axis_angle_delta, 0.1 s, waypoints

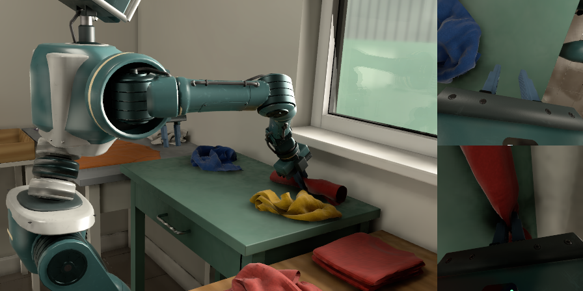R 656 -134 848, 58 0 -82, 82 1 58, 8. L 404 259 912, 0 -26 -97, -100 -1 0, 36. Base. Camera -340 -1106 1291, 55 80 -24, 83 -56 4

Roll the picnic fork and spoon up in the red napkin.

right position: -1.0 -0.1 -0.8; rotation: 0.01 1.00 0.00 6.6; gripper: 0.6
left position: 0.0 0.0 0.0; rotation: 0.91 -0.37 0.17 0.4
base: -0.1 0.0 0.0
